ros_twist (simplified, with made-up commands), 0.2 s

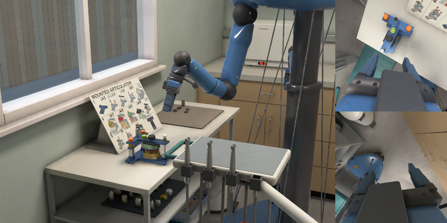R 319 -456 912, 0 0 -100, 0 -100 0, 94. L 74 664 1026, -1 37 -93, 70 -66 -27, 70. Base. Camera -1419 1698 1563, 79 -55 -29, -57 -82 -1

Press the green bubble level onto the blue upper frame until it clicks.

right_twist: {linear: {x: 0.000, y: 0.000, z: 0.000}, angular: {x: 0.00, y: 0.00, z: 0.00}}
right_gripper: {position: 0.094}
left_twist: {linear: {x: -0.024, y: -0.052, z: 0.026}, angular: {x: 0.19, y: -0.01, z: 0.00}}
left_gripper: {position: 0.070}
cmd_vel: {linear: {x: 0.000, y: 0.000}, angular: {z: 0.00}}
